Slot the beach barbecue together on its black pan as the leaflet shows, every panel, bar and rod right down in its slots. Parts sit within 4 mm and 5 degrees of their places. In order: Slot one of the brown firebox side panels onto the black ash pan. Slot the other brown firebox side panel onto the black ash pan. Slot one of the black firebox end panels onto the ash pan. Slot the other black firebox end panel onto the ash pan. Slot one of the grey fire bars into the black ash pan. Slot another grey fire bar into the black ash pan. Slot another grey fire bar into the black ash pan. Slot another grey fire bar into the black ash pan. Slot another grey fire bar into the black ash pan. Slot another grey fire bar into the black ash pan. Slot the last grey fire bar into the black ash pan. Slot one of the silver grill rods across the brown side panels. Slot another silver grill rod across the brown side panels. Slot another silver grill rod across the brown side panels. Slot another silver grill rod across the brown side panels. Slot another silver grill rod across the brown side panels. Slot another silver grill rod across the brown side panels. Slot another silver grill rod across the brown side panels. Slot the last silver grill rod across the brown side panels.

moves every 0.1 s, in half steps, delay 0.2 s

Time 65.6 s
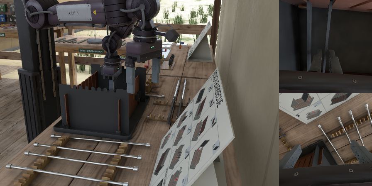C520 R504562432500600500442500418110e423515472 L473601518500600500480500402014e513490567

L500412500500500500506
L508402500500492500500
L523404497501482501500e523450511
L545432491503466500500
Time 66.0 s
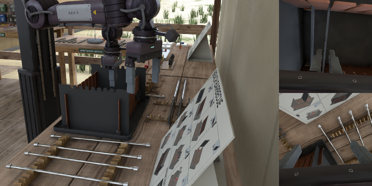C520 R504562432500600500442500418110e423515472 L473587518500600499480499402014e516484569

L568470486501450499500
L579498483500440500500
L581512484500438500500
L581520484500440500500
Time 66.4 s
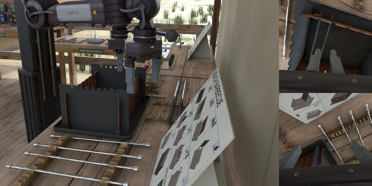C520 R503562432500600500442500418110e423515472 L483573516501600500505500400020e520476573

L579522483500440500500
L578522484500440500500
L578524484500440500500
L579524483501440499500
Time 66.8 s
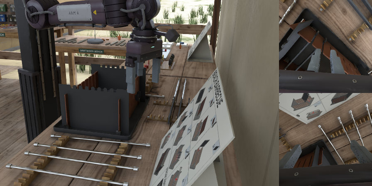C520 R504562432500600500442500418110e423515472 L501577512500600500550500413020e520478577

L579524483501440499500e493510473
L576524483500442500500e491510469
L573524483499444499500
L558524487499454499500
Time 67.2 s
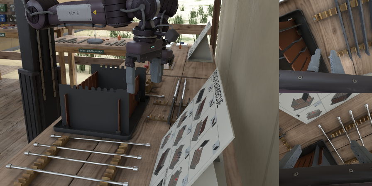C520 R504562432500600500442500418110e423515472 L519583508500600501584501445020e519481574

L541522493501468499500
L523512497501482499500
L506504500499494499500
hold
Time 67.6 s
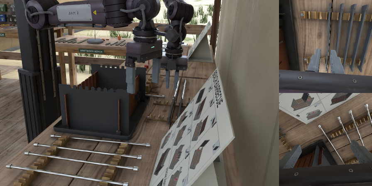C520 R504562432500600500442500418110e423515473 L533589505499600501597501478020e516484568

hold
hold
hold
L496496499
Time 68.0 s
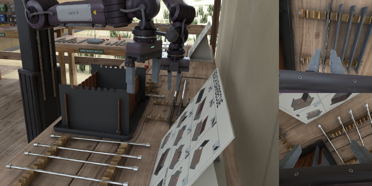C520 R504562432500600500442500418110e423515473 L534589505500600500598501480020e516484568

L496494499
hold
hold
L497518500
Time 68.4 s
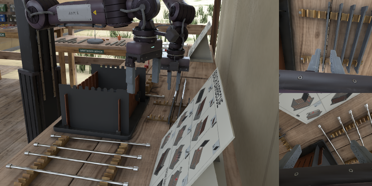C520 R504562432500600500442500418110e423515473 L534589505500600500598500480020e516484568

L497542500
L496562501
L496572501
L497566500
